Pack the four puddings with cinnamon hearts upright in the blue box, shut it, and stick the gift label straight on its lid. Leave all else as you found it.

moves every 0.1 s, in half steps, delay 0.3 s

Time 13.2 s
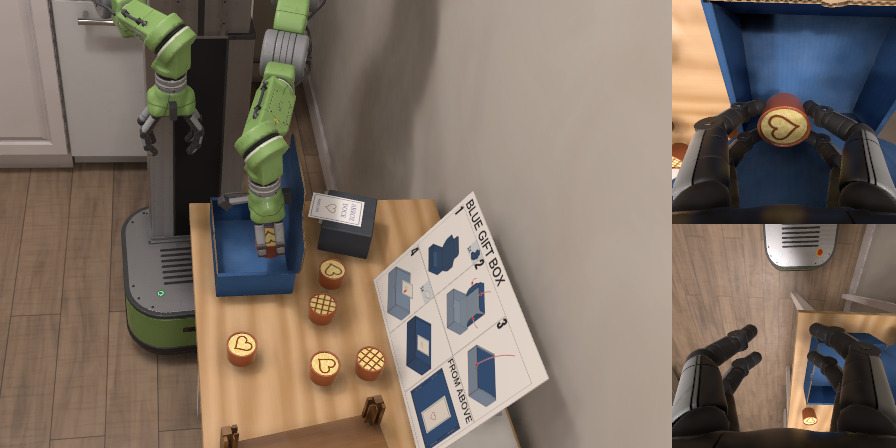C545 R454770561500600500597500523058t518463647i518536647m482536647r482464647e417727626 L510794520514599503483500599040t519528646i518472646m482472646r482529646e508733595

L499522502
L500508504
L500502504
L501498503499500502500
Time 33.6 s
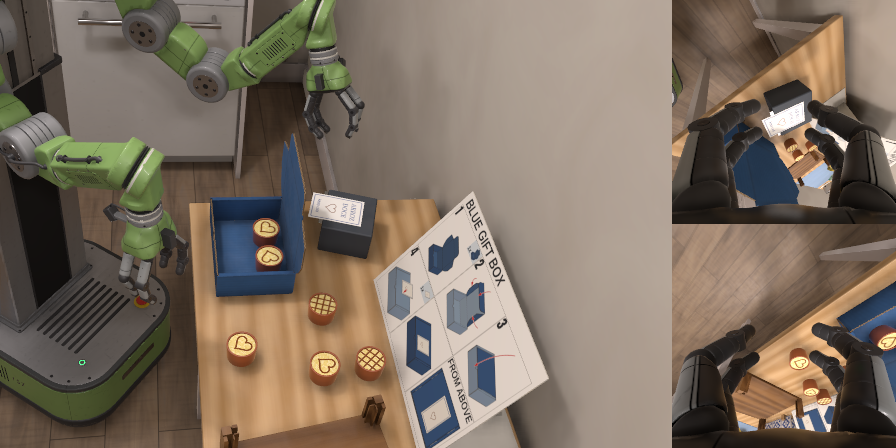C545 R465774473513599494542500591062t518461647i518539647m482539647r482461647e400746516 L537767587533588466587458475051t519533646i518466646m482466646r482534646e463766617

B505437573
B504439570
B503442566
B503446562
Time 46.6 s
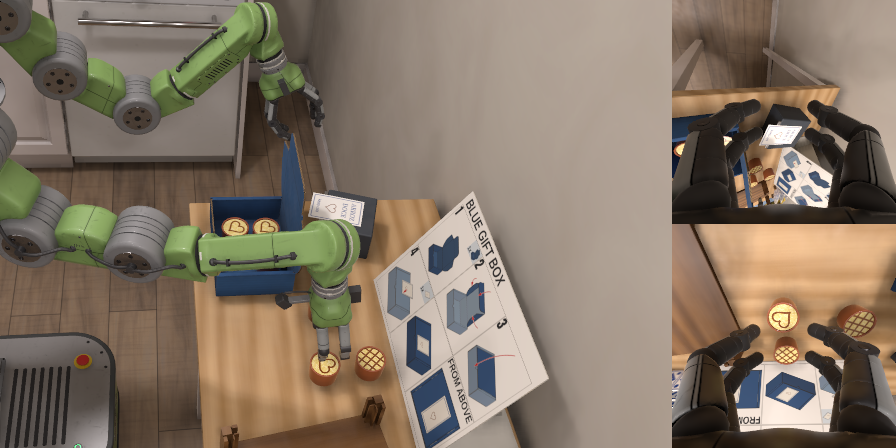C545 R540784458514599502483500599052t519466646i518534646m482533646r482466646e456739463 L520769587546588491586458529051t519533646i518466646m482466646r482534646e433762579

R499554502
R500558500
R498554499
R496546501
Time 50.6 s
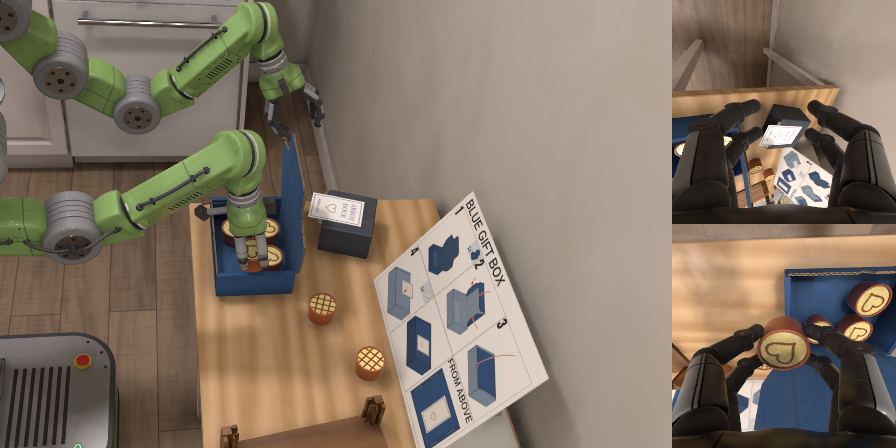C545 R499781506516599502483501599041t519471646i518528646m482528646r482471646e422753481 L520769587546588491586458529051t519533646i518466646m482466646r482534646e433762579

R490508516
R495502502
hold
hold
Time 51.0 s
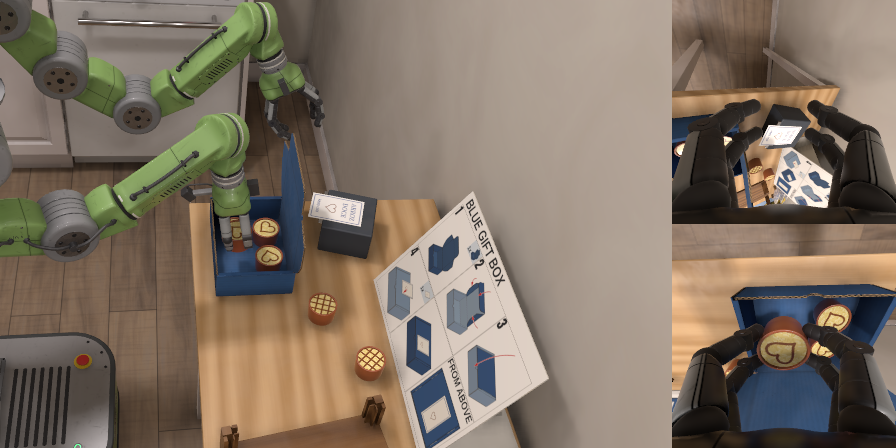C545 R493786518516599502483500599041t519471646i518528646m482528646r482471646e420756483 L520769587546588491586458529051t519533646i518466646m482466646r482534646e433762579

hold
hold
hold
hold
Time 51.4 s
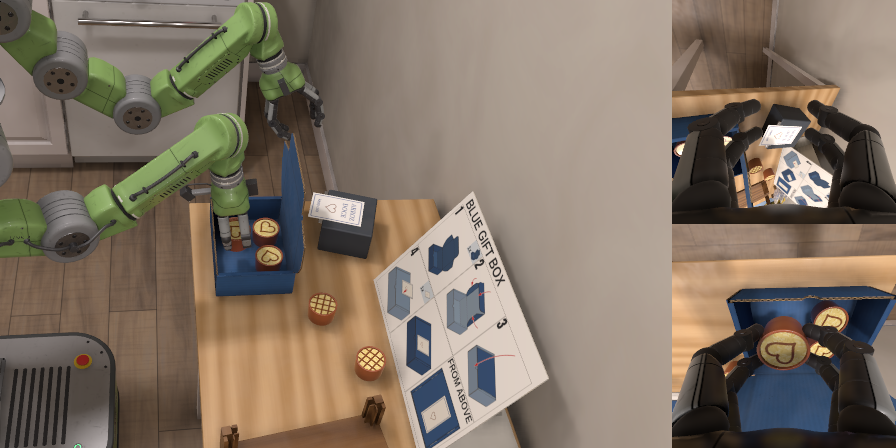C545 R493786518515599503483500598041t519471646i518528646m482528646r482471646e420756483 L520769587546588491586458529051t519533646i518466646m482466646r482534646e433762579

hold
R501514498499500502500
R503532499
R504548499
R504558499500500500500
R503560499
R501552498
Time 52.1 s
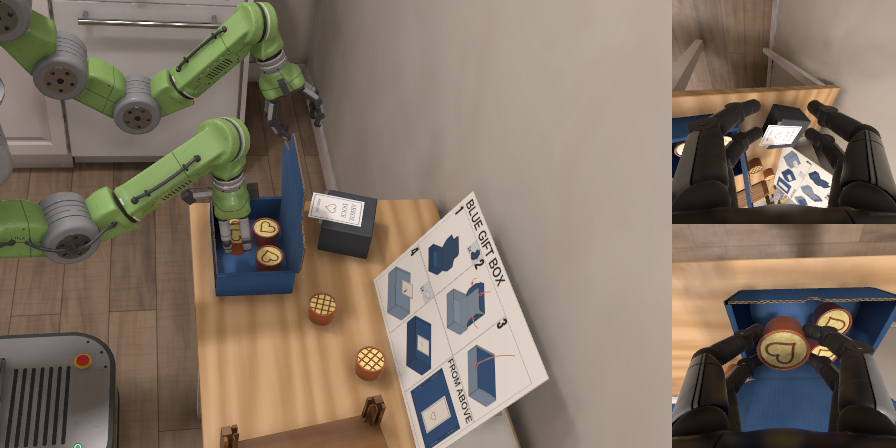C545 R493791518514599502483500598041t519471646i518528646m482528646r482471646e421759483 L520769587546588491586458529051t519533646i518466646m482466646r482534646e433762579

R499538497
R496524499
R498510499
R498500499500500500500
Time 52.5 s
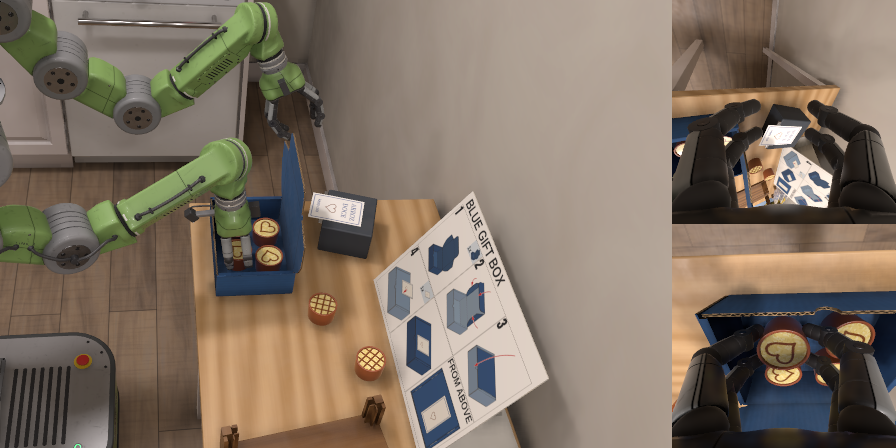C545 R494803518514599502483500598041t519471646i518528646m482528646r482471646e420765483 L520769587546588491586458529051t519533646i518466646m482466646r482534646e433762579

hold
hold
R498500499t499505499i500493499m500494499r500507499 Lt500504500i500497500m500497500r500503500
Rt500502500i500498500m500498500r500502500
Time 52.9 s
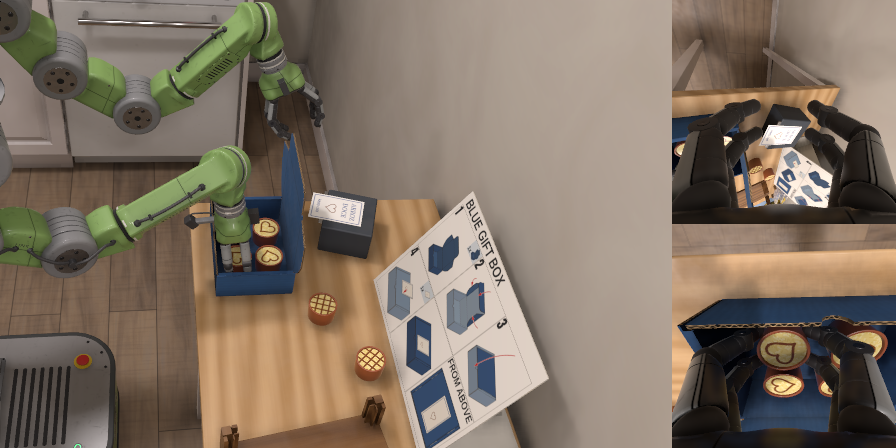C545 R494805518514599502483500599041t519471646i518528646m482528646r482471646e419765483 L520769587546588491586458529051t519533646i518466646m482466646r482534646e433762579

Rt500499500i500501500m500501500r500499500
Rt500499500i500501500m500501500r500499500
Rt500498500i500502500m500502500r500498500
Rt500498500i500502500m500502500r500498500
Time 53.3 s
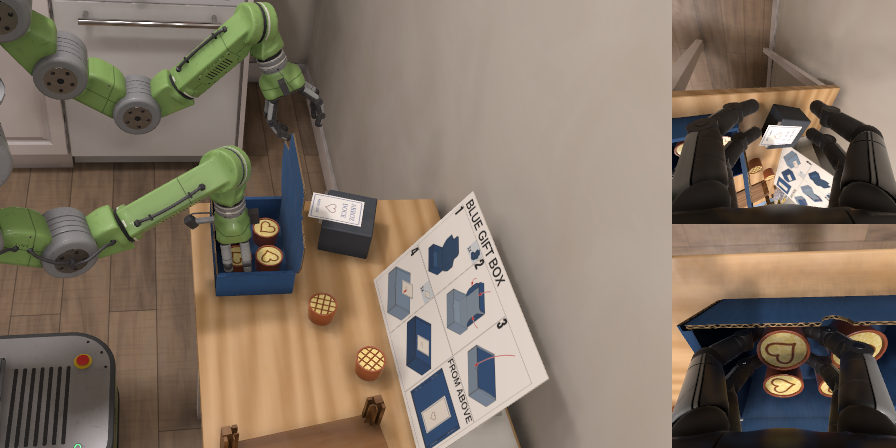C545 R494805518514599502483500599044t519469646i518530646m482530646r482470646e419765483 L520769587546588491586458529057t519537646i518464646m482463646r482537646e433762579

Rt500497500i500503500m500502500r500498500
Rt500498500i500502500
R498496499i500502500m500502500r500498500
R498484499r500499500
R498468499
R499446497i500501500r500499500
R498430499500496500500m500501500e511460504 Le502500501
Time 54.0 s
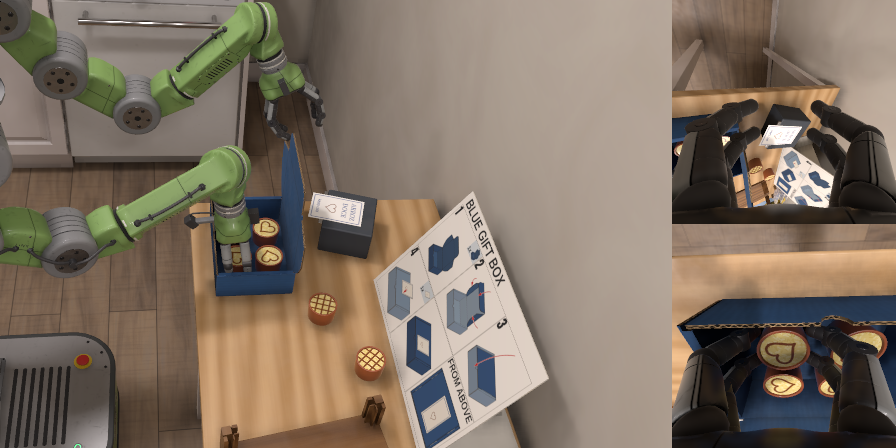C545 R494804518514599502483500599050t519467646i518533646m482533646r482467646e420765483 L520769587546588491586458529058t519537646i518463646m482463646r482537646e433762579

R499410502500482494500e507450505 Le502502501
R502396505498466487500
R504388508495448479500
R505384508492434476500
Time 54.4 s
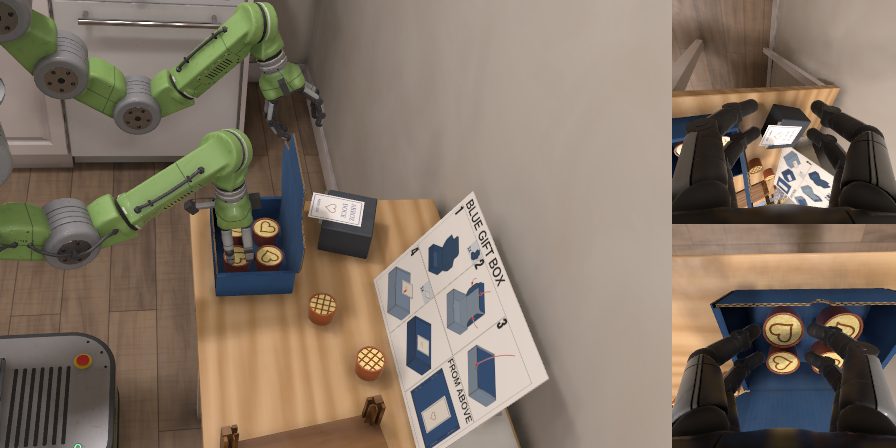C545 R494790518516599503477500597051t519467646i518533646m482533646r482467646e421758483 L520769587546588491586458529058t519537646i518463646m482463646r482537646e433762579

R507386509488428474500e508460507
R509390510484426475500e519466513
R519396513478428477500e529462521 Le500500500
R529402515474428478500e538454524 Le502502501
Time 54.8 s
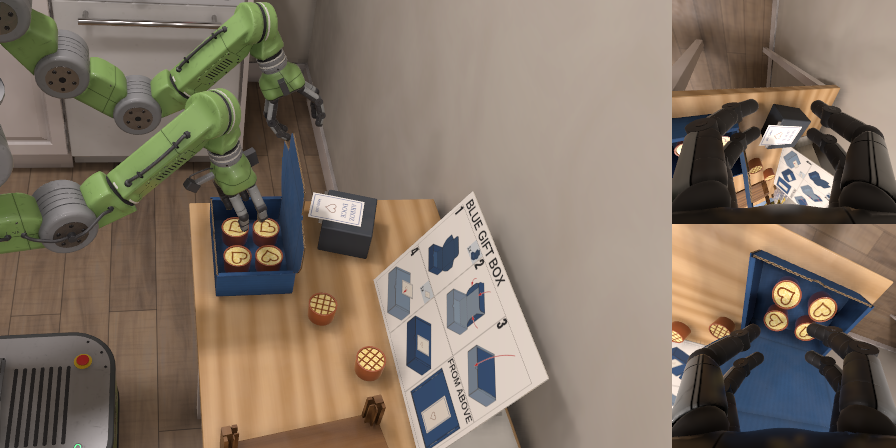C545 R496765520530595509438513577051t519467646i518533646m482534646r482466646e421748484 L520769587546588491586458529058t519537646i518463646m482463646r482537646e433763579

R544416518471430481500
R556432520469434485500
R567452520469440491500
R570470519472448494500
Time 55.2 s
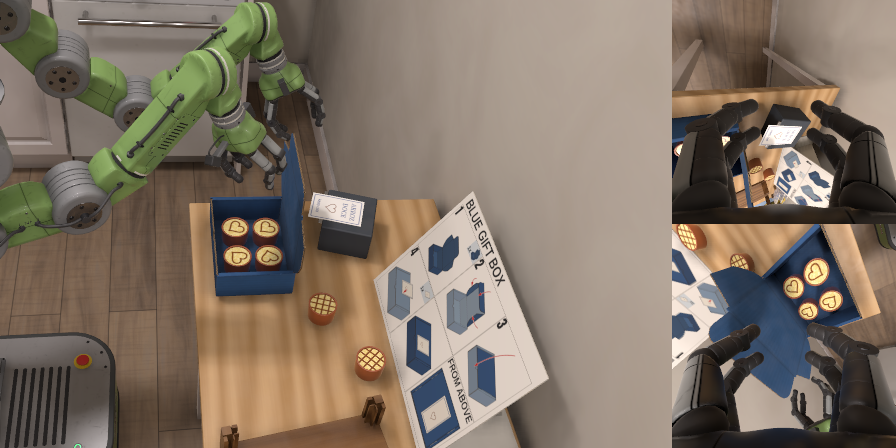C545 R503745524539591510412535531051t519467646i518533646m482534646r482466646e428738489 L520769587546588491586458529058t519537646i518463646m482463646r482537646e433763579

R555484513481462495500
R533492508489478496500
R513496500497490497500
hold
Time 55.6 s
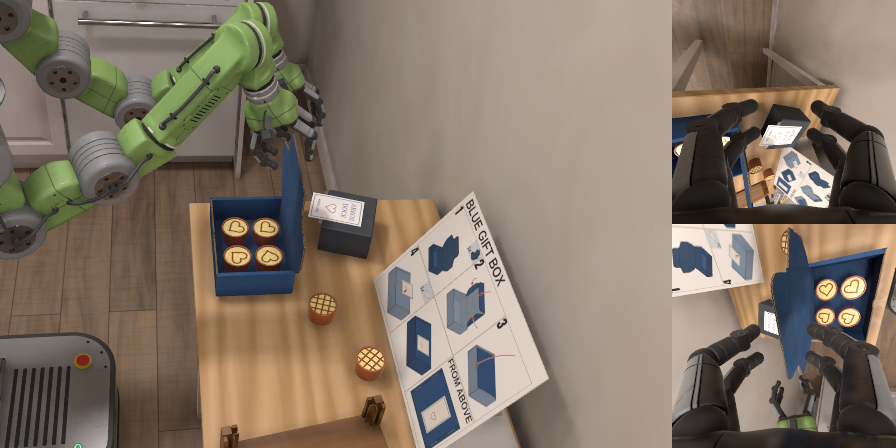C545 R517737528539592507409540489051t519467646i518533646m482534646r482466646e438727494 L520769587546588491586458529058t519537646i518463646m482463646r482537646e433763579

hold
R498500499500500500500
hold
hold
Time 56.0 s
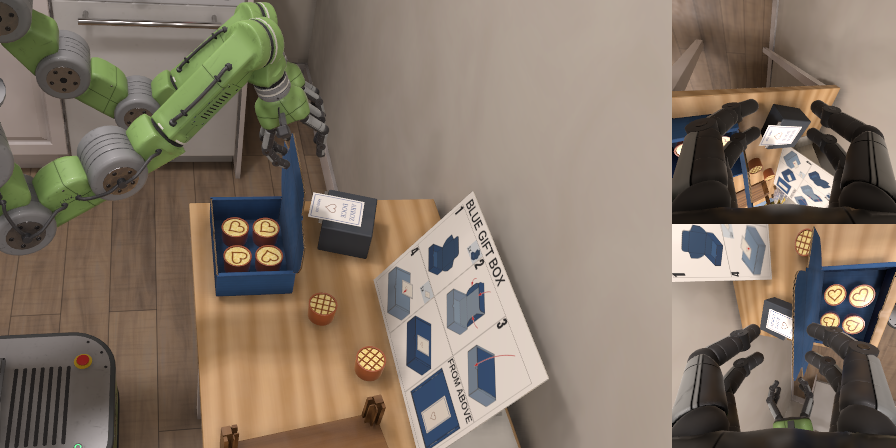C545 R519737528540591507410541485051t519467646i518533646m482534646r482466646e439726494 L520769587546588491586458529058t519537646i518463646m482463646r482537646e433763579

hold
hold
hold
hold
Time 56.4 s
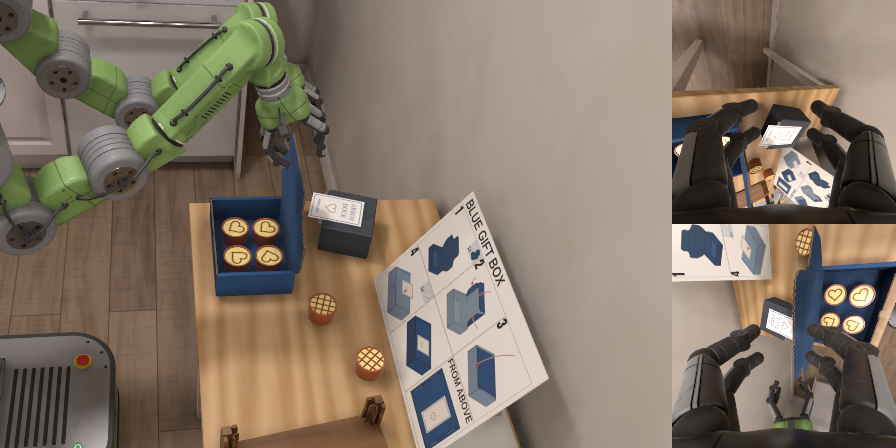C545 R519737528540591507410540484051t519467646i518533646m482534646r482466646e440726494 L520769587546588491586458529058t519537646i518463646m482463646r482537646e433763579

hold
L497498497
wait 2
R497498497
hold
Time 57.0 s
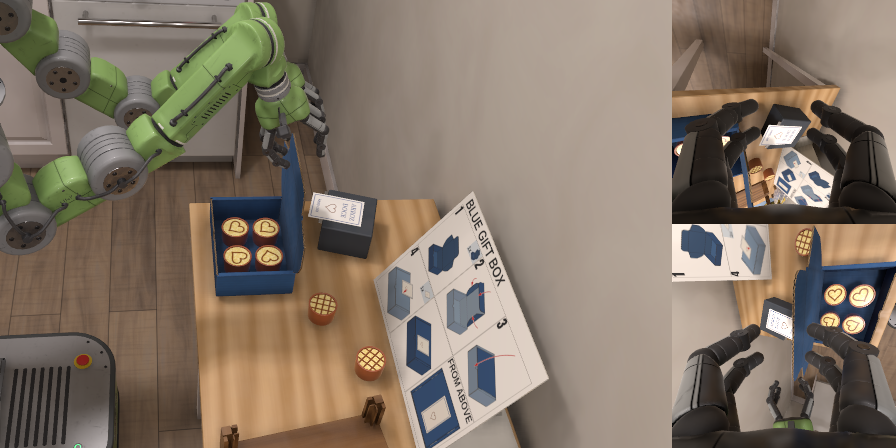C545 R519737528540591507410541484051t519467646i518533646m482534646r482466646e440726494 L520769587546588491586458529058t519537646i518463646m482463646r482537646e433763579

R497502497t500504500i500495500m500495500r500504500
R496508499
R498514499t500505500r500504500
R498516499499500502500t500504500i500495500m500496500r500504500
R497516497t500505500i500495500m500496500r500504500
R497514497t500504500m500496500r500504500
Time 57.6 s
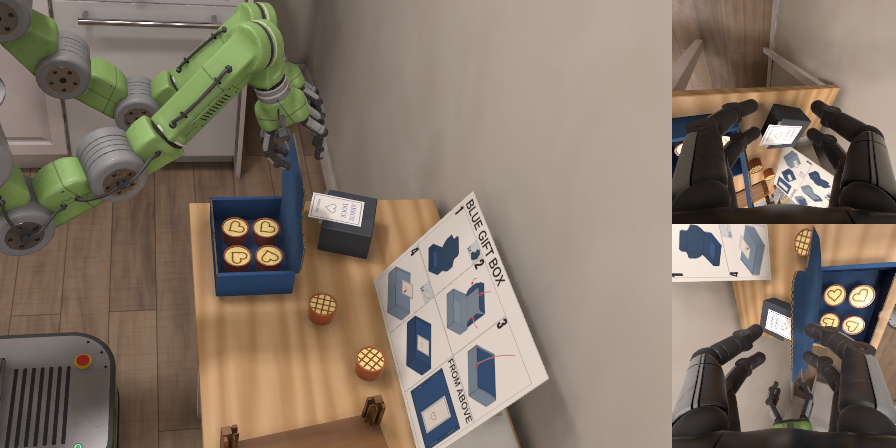C545 R519739528540591507410541484043t519470646i518529646m482529646r482470646e439727494 L520769587546588491586458529058t519537646i518463646m482463646r482537646e433763579

R497512497t500504500i500495500m500496500r500504500
R496512499499500502500t500504500i500496500m500496500r500504500
R498512499t500504500i500496500m500496500r500504500
R498510499t500504500i500496500m500496500r500504500
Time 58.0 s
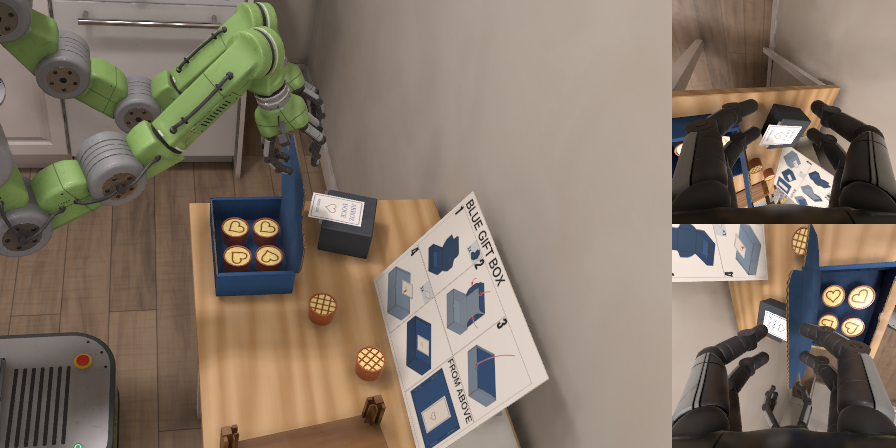C545 R519742528539592507410540484033t519476646i518524646m482525646r482474646e439730494 L520769587546588491586458529058t519537646i518463646m482463646r482537646e433763579

R499510497t500504500i500496500m500496500r500504500
R497510497t500504500i500496500m500496500r500504500
R496510499t500504500i500496500m500496500r500504500
R496508499t500504500i500496500m500496500r500504500
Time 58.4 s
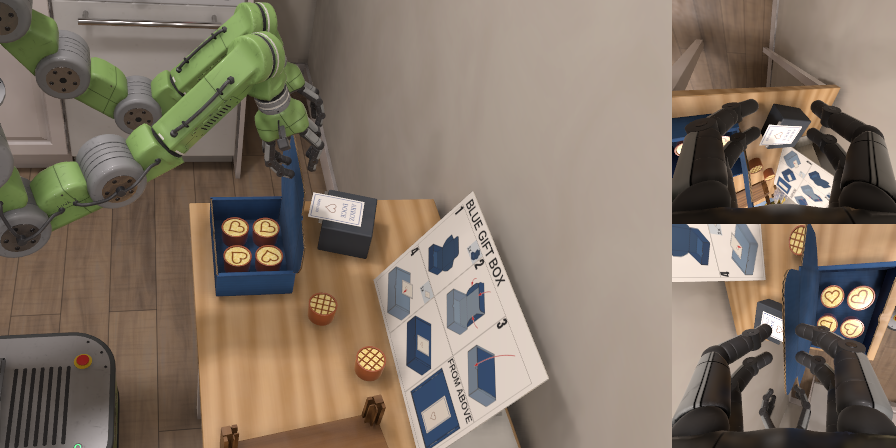C545 R519745528538592507409539484023t519481646i518519646m482520646r482479646e439731494 L520769587546588491586458529058t519537646i518463646m482463646r482537646e433763579

R498508499499500502500t500504500i500496500m500496500r500504500
R499510497t500504500i500496500m500496500r500504500
R499510497t500504500i500496500m500496500r500504500
R497508497t500504500i500495500m500496500r500504500
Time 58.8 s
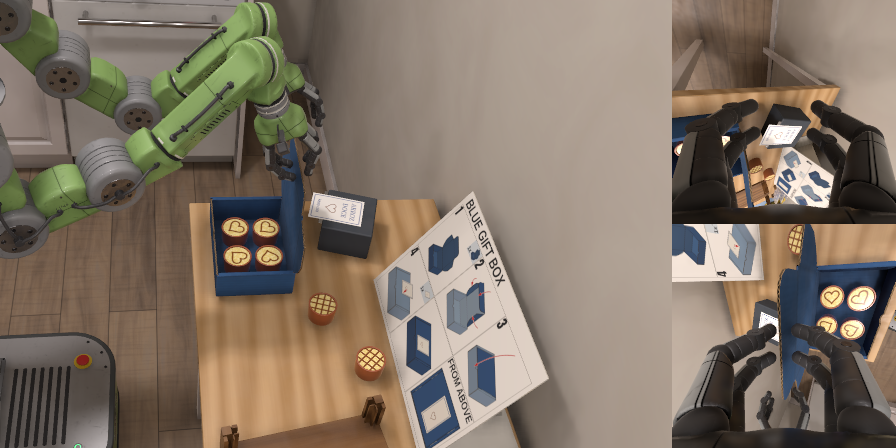C545 R519747528538592506409538484013t519486646i518515646m482516646r482483646e439732494 L520769587546588491586458529058t519537646i518463646m482463646r482537646e433763579

R496506499501500498500t500504500i500495500m500496500r500504500
R496506499501500496500t500504500i500495500m500496500r500504500
R496506499502500494500t500502500i500498500m500496500r500504500
R496504499502500494500t500499500i500501500m500496500r500504500
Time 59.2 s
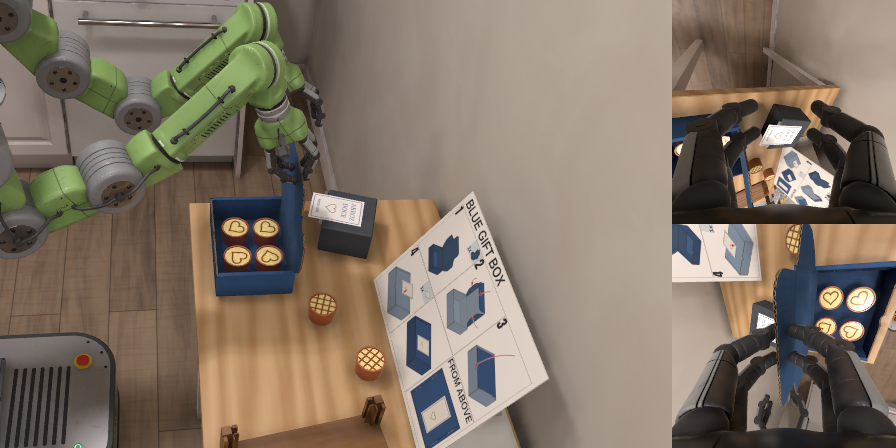C545 R519749528538592506409538484003t519491646i518510647m482511646r482488646e438734493 L520769587546588491586458529058t519537646i518463646m482463646r482537646e433763579

R492506497502500488500m500496500r500499500
R488508498504500476500t500504498i500495498m500497498r500503498
R482508496506500466500t500509497i500490496m500494497r500509496
R479508494505500463500t500512495i500486494m500490495r500514494
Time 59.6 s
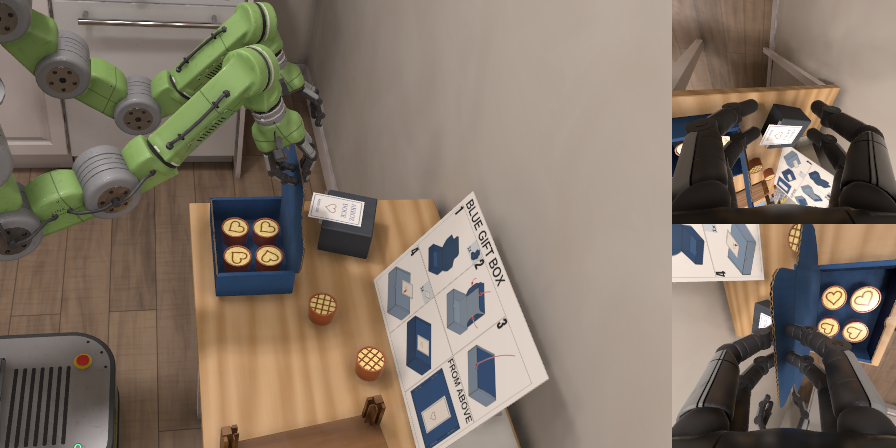C545 R518750528543590508411544485004t519490647i518509647m482508646r482490647e436738493 L520769587546588491586458529058t519537646i518463646m482463646r482537646e433763579

R479508494505500463500
R482510496507502462500
R484512496507502462500
R482516496507500462500
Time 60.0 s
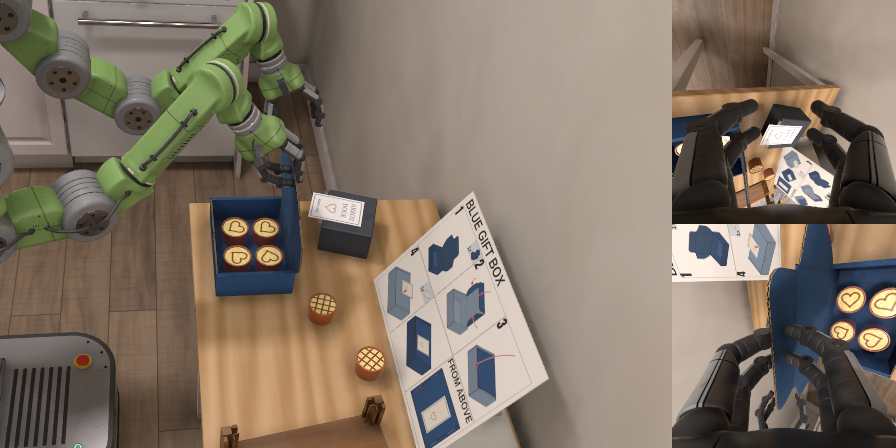C545 R515751527564576511425565486000t519491647i518508646m482507645r482491646e424752489 L520768587546588491586458529058t519537646i518463646m482463646r482537646e433763579

R481518495507500462500
R481522495505500463500
R484528496505500463500
R487534495507500462500
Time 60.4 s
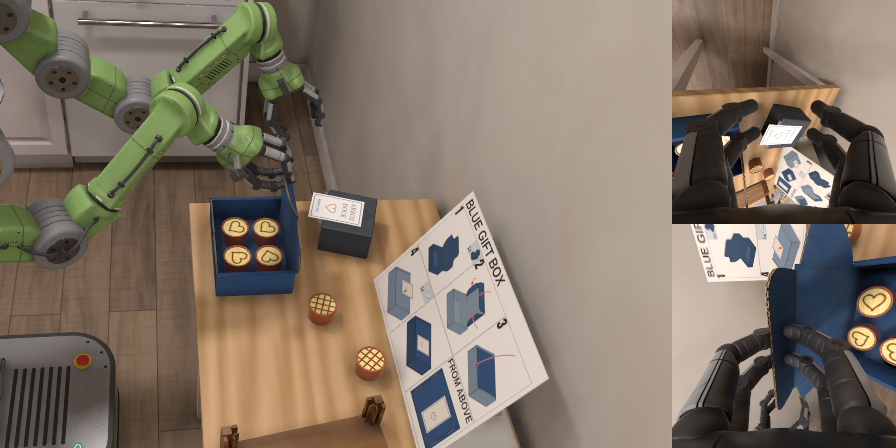C545 R512752527582555514446583491000t519491647i518507646m482507645r482491646e411765482 L520769587546588491586458529058t519537646i518463646m482463646r482537646e433763579

R489540496507500462500
R491544497507500464500i500491496m500494497
R495546496506500466500
R501546498505500468500
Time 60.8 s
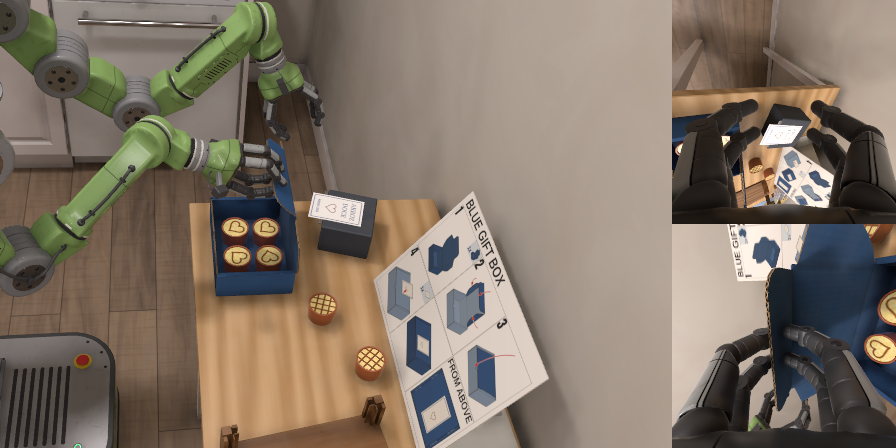C545 R509756526594530516471595495000t519490647i518505645m482504644r482490646e398774473 L520768587546588491586458529058t519537646i518463646m482463646r482537646e433763579

R503544499505500470500
R504540499506500472500
R504530499502500482500
R503520499501500492500
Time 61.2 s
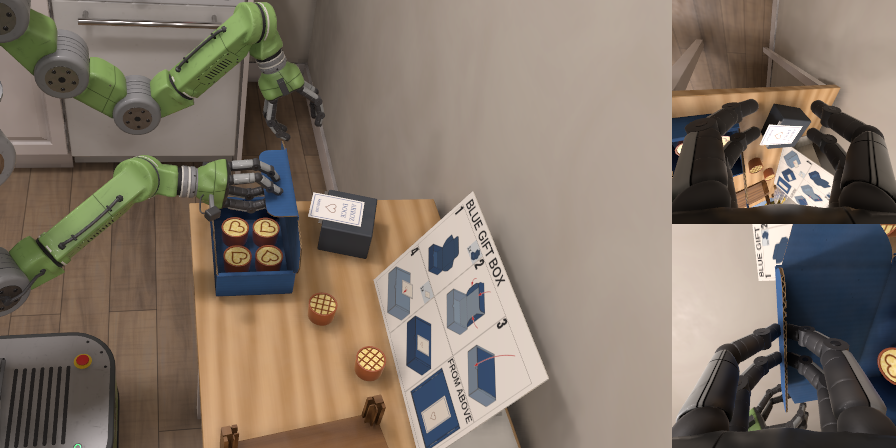C545 R509762526598505517495600499000t519491646i518506646m482506645r482491645e391780467 L520769587546588491586458529058t519537646i518463646m482463646r482537646e433763579

Ri500488494m500490496
hold
hold
hold
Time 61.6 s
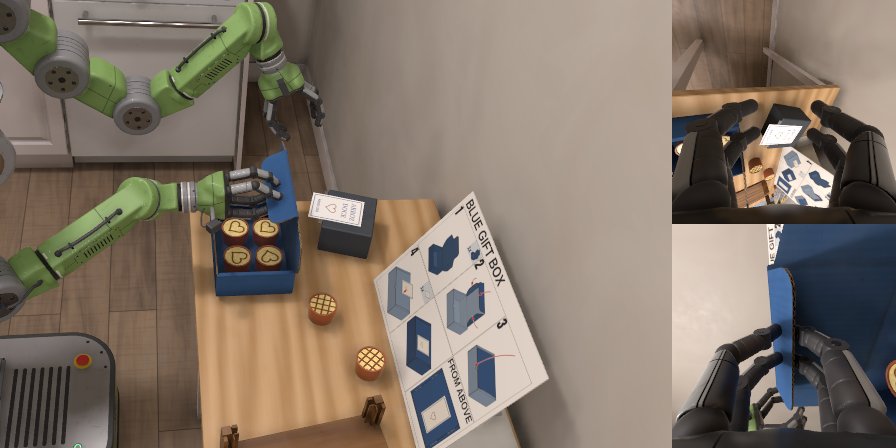C545 R509765526598495517505600501000t519491646i518507646m482507646r482491645e390782466 L520768586546588491586458529058t519537646i518463646m482463646r482537646e433763579

R496504499t500505498i500494497m500495498r500506498
R492496497499500504500t500501500i500499500m500500499r500501500
R484488496499500508500t500499500i500501500m500501500r500499500
R472482494497500514500t500498500i500502500m500502500r500498500
R458478491496500522500t500498499i500503499m500503500r500498499
R452472487496500528500t500498499i500504500m500503500r500498499
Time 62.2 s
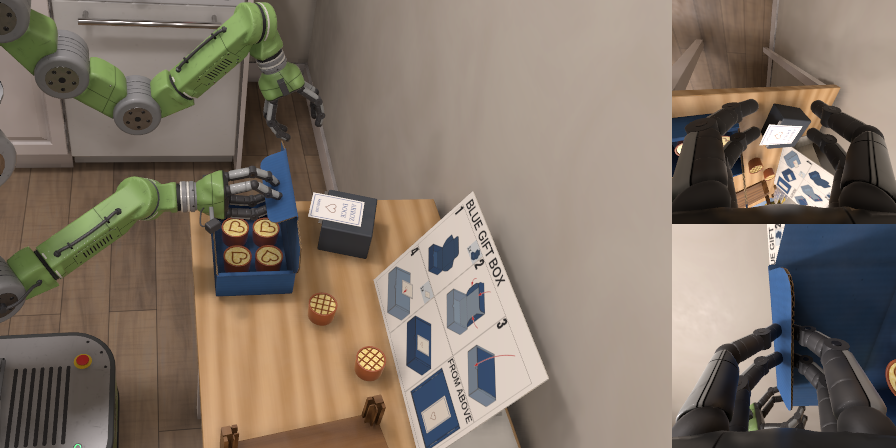C545 R508764526598496517504600500001t519490647i518507647m482508646r482490646e389781466 L520769587546588491586458529058t519537646i518463646m482463646r482537646e433763579

R466466477496500528500t500492499i500510500m500509500r500491500
R490462462499498527500t500487500i500515501m500514501r500485501
R523464442501498532500t500484501i500519501m500519501r500482501
R548472426503500539500t500483500i500519500m500520500r500481500
